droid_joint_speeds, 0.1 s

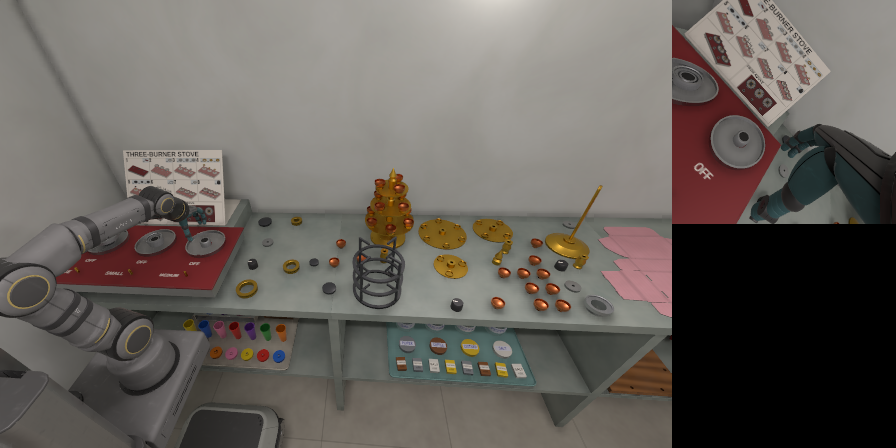R joints 14 -24 2 125 13 41 -20, 404 -34 1095, 3 -1 -100, 100 1 3, 70, tips 13 -2 105, 18 80 106, 3 81 105. Torso joints 533. Base. Camera -298 -567 1678, 78 9 -61, 8 -100 -4

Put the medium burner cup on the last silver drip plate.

[0.00, -0.01, 0.02, 0.00, -0.01, 0.00, 0.02, 0.12, 0.000, 0.000, 0.000, 0.000, 0.000, 0.000, 0.000, 0.000, 0.000, 0.000, 0.000, -0.059, 0.00]
